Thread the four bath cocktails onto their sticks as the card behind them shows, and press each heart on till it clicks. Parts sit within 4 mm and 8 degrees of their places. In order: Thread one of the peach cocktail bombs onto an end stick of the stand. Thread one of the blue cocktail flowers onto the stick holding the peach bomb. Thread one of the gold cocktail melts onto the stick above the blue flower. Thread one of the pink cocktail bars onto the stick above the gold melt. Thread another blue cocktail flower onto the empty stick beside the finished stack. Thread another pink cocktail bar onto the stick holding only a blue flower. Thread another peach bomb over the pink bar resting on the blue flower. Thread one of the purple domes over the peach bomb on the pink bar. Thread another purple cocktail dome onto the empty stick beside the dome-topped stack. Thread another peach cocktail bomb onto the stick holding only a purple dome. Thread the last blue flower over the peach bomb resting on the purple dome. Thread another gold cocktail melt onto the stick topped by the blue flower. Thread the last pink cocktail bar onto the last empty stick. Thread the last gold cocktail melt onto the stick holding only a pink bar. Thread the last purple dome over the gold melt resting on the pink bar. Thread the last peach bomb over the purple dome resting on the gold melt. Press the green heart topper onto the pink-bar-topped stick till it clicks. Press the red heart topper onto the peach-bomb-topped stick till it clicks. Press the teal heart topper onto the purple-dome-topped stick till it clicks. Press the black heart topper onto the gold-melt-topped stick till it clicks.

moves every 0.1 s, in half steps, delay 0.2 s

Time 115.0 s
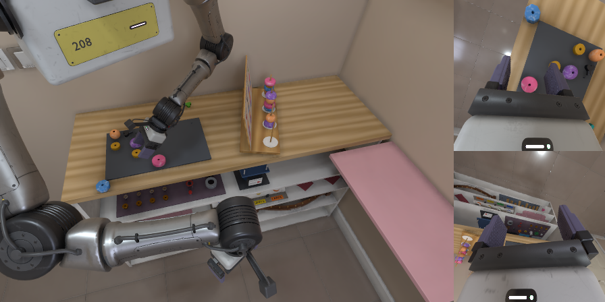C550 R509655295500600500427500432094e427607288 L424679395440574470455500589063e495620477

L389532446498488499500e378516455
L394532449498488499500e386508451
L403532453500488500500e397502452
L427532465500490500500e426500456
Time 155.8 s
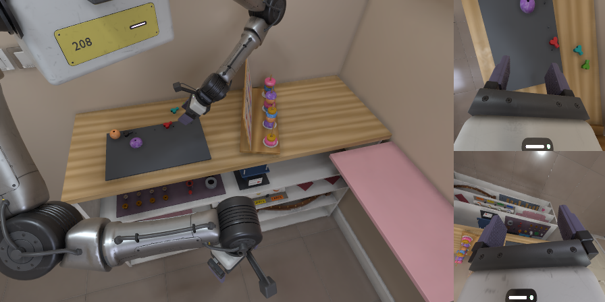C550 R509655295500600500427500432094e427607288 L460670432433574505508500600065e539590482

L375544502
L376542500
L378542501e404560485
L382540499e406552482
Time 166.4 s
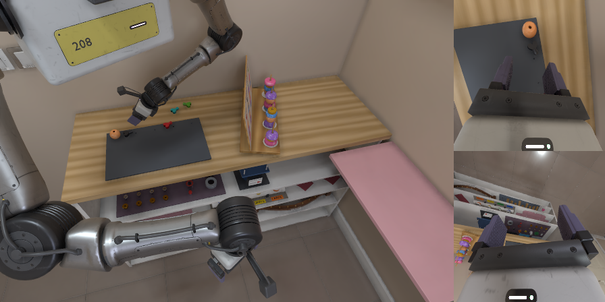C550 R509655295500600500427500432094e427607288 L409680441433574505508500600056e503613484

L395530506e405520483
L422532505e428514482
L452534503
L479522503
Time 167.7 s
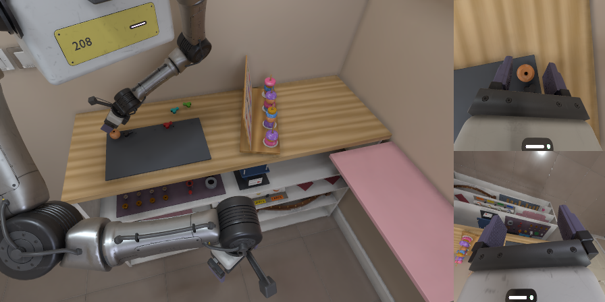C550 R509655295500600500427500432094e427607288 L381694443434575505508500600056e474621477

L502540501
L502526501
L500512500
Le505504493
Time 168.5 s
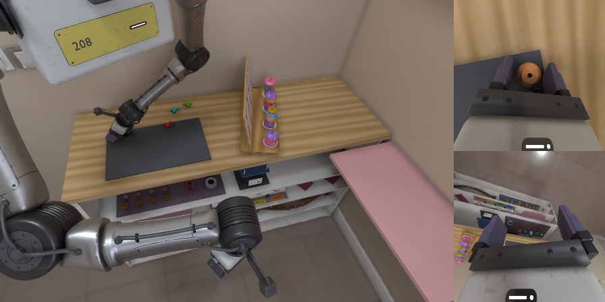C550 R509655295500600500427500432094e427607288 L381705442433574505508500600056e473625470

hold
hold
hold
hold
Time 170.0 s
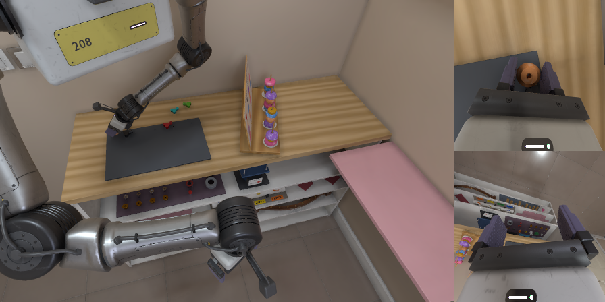C550 R508655295500600500427500432094e427607288 L383697442433574505508500600042e475623474

L621456493e612470521
L623458494e612464516
L624458492
L623460490
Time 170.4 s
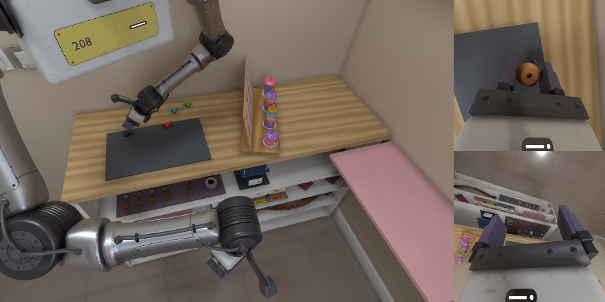C550 R509655295500600500427500432094e427607288 L406687441433574505508500600042e495618480

L622460491
L623460494
L623460494
L624460492
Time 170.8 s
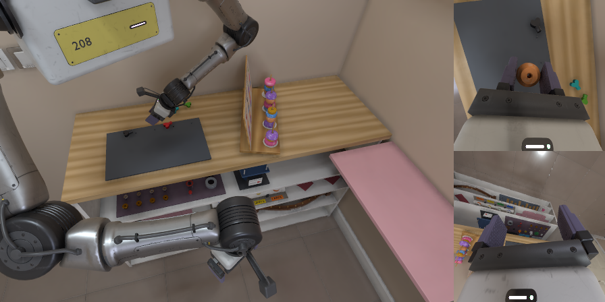C550 R509655295500600500427500432094e427607288 L432678439433574505508500600042e517608482

L622458491
L622458491
L621460493
L621460493
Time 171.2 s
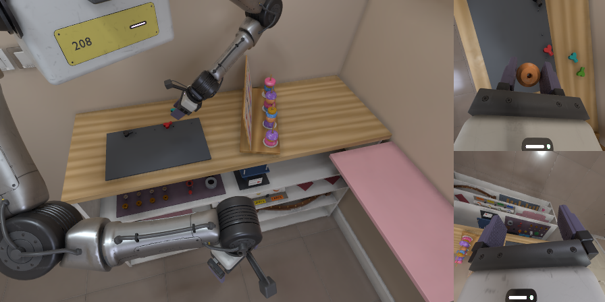C550 R509655295500600500427500432094e427607288 L458669438433574505508500600042e536592483

L621460493
L621458493
L619458492
L621460493
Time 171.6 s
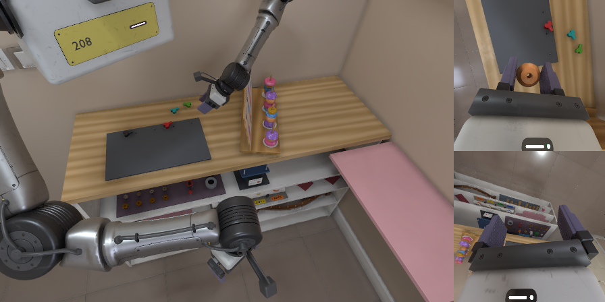C550 R509655295500600500427500432094e427607288 L484660437433574505508500600042e547573484

L621464493
L622478491
L624498492
L621526493
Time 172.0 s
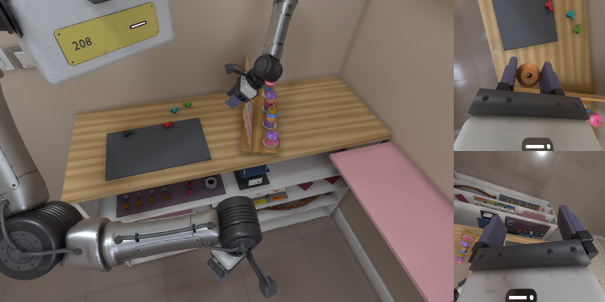C550 R509655295500600500427500432094e427607288 L510652435433574505508500600042e551558486

L615546491
L606556490
L597556493
L570554497e509548465
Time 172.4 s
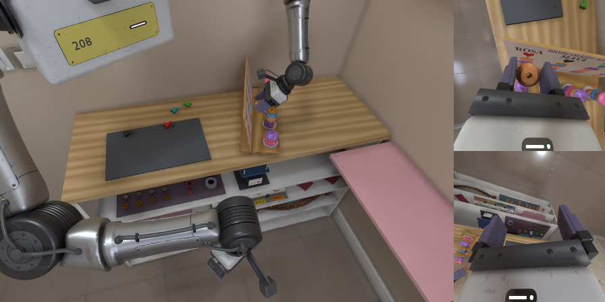C550 R509655295500600500427500432094e427607288 L536658433433574505508500600042e553560483

L540548498
L517532500
hold
hold
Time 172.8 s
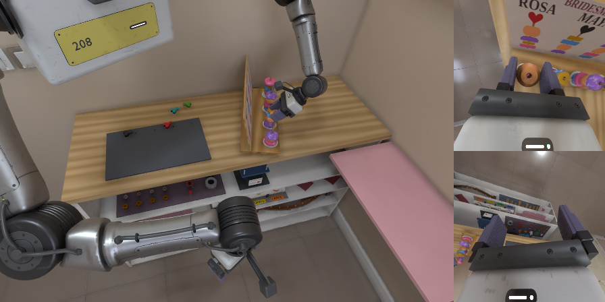C550 R509655295500600500427500432094e427607288 L549668433433574505507500600042e554570477

hold
L500508500
L500518500
L498522499
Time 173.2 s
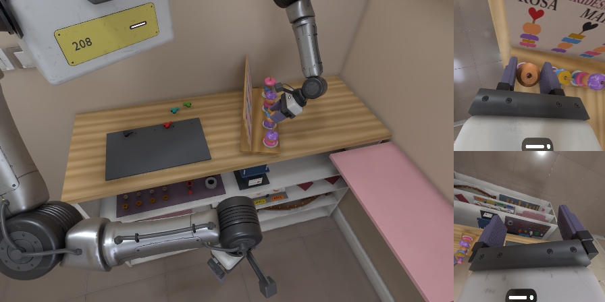C550 R509655295500600500427500432094e427607288 L549669433433574505508500600042e554572476

L500524500
L502536501
L500548500
L498552499
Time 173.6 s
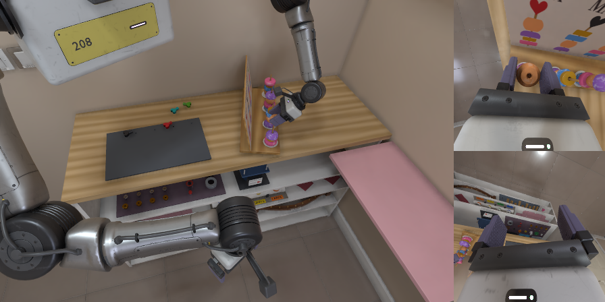C550 R509655295500600500427500432094e427607288 L549674433433574505508500600042e554575474

L500550500
L502538501
L500524500500500500513
L500510500
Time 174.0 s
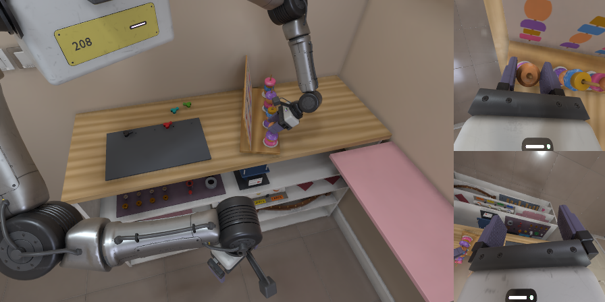C550 R509655295500600500427500432094e427607288 L549684433433574505508500600042e553583470

hold
hold
hold
hold
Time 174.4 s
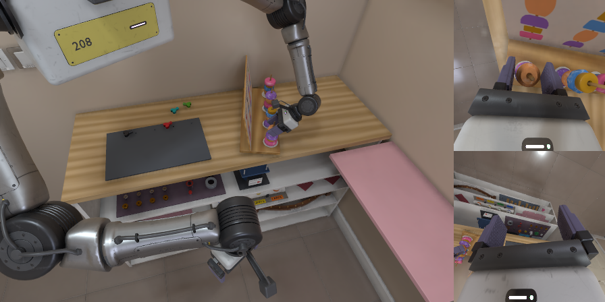C550 R509655295500600500427500432094e427607288 L549687433433574505508500600053e552586468

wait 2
L513474499
L523448501499502497500
L515422513499506480500
L492412526496512463491
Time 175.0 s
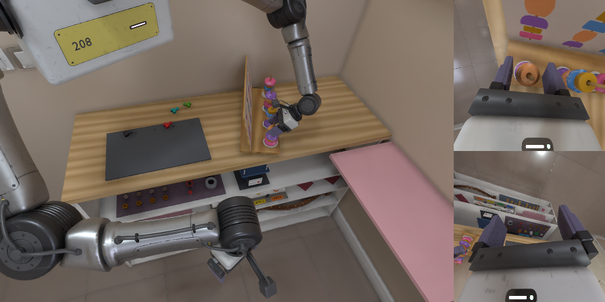C550 R508655295500600500427500432094e427607288 L550685433433574505508500600055e552584469

L466424540492520451500
L451444544490528444500
L440454542486540449500
L437454542484552460500
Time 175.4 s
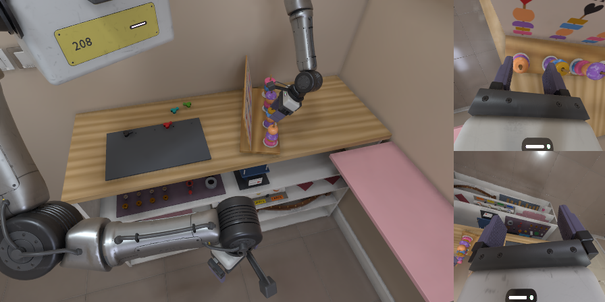C550 R509655295500600500427500432094e427607288 L549668438454588508517499599055e553564481

L435458545483562472500
L432464546486570481500
L430476546489574488500
L430488546491574492500
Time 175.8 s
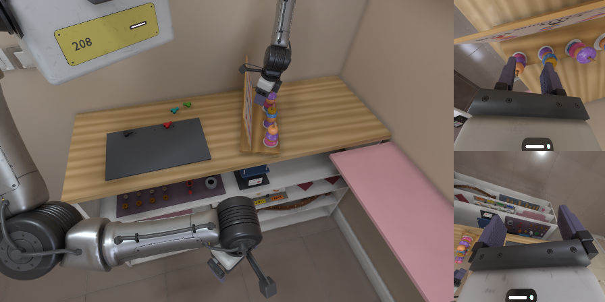C550 R509655295500600500427500432094e427607288 L536659447486599508550500587046e550546490

L430496549495574494500
L431500548495576497500
L428506548496576499500
L428512548496576499500
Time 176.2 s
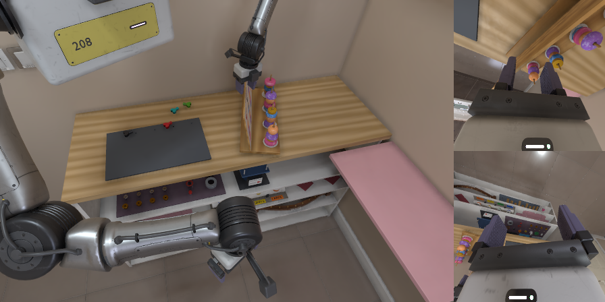C550 R509655295500600500427500432094e427607288 L521655457497600506588500548046e548541491

L428526548496576499500
L428544548497576501500
L427554547497576501500
L427556547498576499500
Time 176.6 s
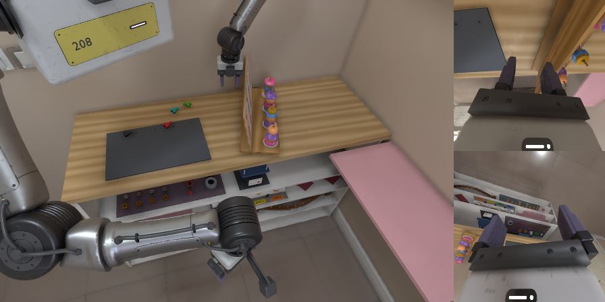C550 R509655295500600500427500432094e427607288 L506658467500600503600500494046e547546492

L428556548500574500500e479584498
L428556548499574502500
L430556546499574502500
L425556550500574500500
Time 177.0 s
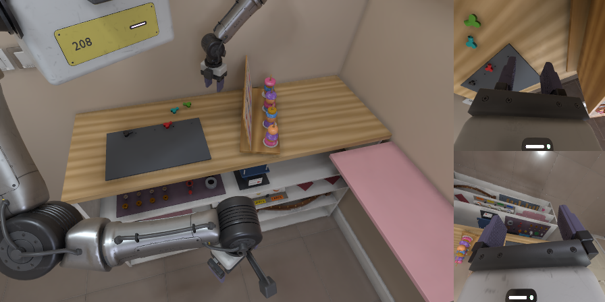C550 R509655295500600500427500432094e427607288 L490670478501600501581500442046e543564493

L426556549500574500500
L428556548500576500500
L432554546502572501500e454578483
L435552543502568501500e453574480
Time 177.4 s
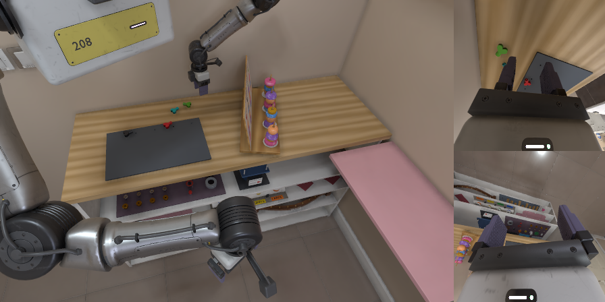C550 R509655295500600500427500432094e427607288 L475682488501600500538499408046e535581492

L449550533500554500500
L464546524502536501500
L481530514502520501500
hold
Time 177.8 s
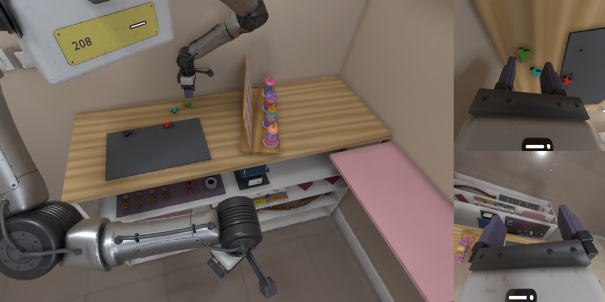C550 R509655295500600500427500432094e427607288 L461693497500600499491499400046e525597488

L501502503
L502500501
hold
L500518500500498500500
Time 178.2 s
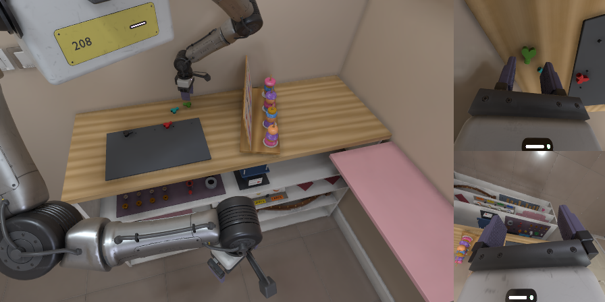C550 R509655295500600500427500432094e427607288 L459697498500600500481500402046e522600487

L504542501500494500500
L503556499500494500500
L503556499
L500546500
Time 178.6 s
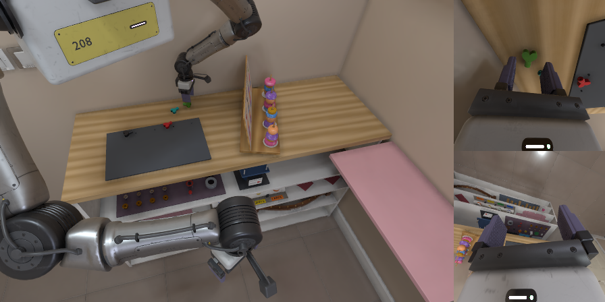C550 R509655295500600500427500432094e427607288 L459701499500600500484500401046e520602486

L500530500
L500514500
hold
hold
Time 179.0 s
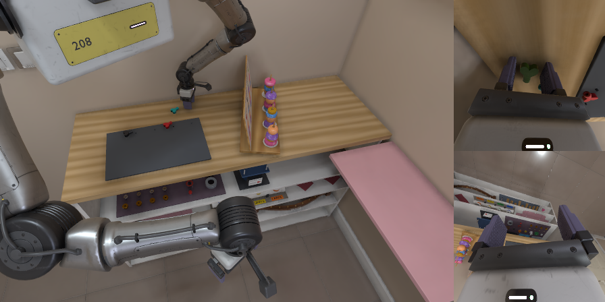C550 R509655295500600500427500432094e427607288 L459711498500600500485500401046e516607484

L500500500500500500482
hold
hold
hold
hold
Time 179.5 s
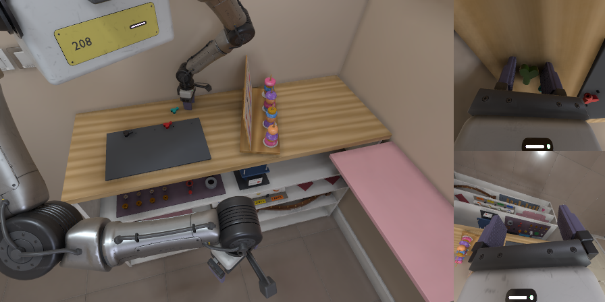C550 R509655295500600500427500432094e427607288 L459712498500600500485500401043e515608484

hold
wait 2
L500468500e519486504
L505440503503498499500
L527446514516484491500
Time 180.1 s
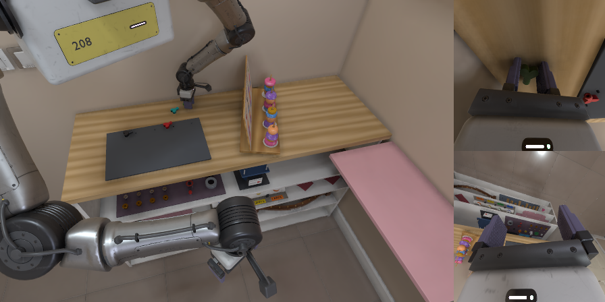C550 R509655295500600500427500432094e427607288 L459712498500600500485500401031e515608484

L549468524528468483500
L565474530541454475500
L573466538550446469500
L572450544556440468500
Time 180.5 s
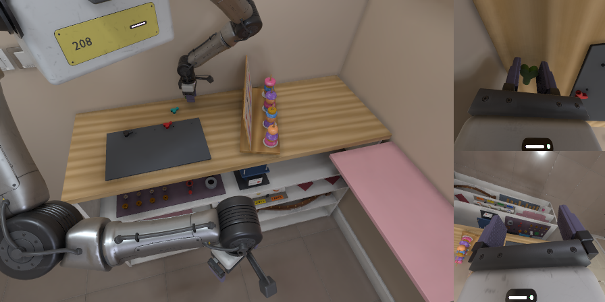C550 R509655295500600500427500432094e427607288 L464702501505599511497511401031e522601486

L566438542560438468500e543464498
L553426536562436470500e542464495
L540416527562434470500
L525406520562432470500
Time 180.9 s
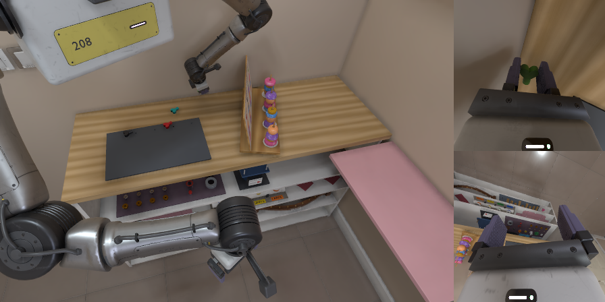C550 R509655295500600500427500432094e427607288 L479692510513584552542543420031e530594487

L514402515561432471500
L501398513560430476500
L489398509559428477500
L484400499558426479500
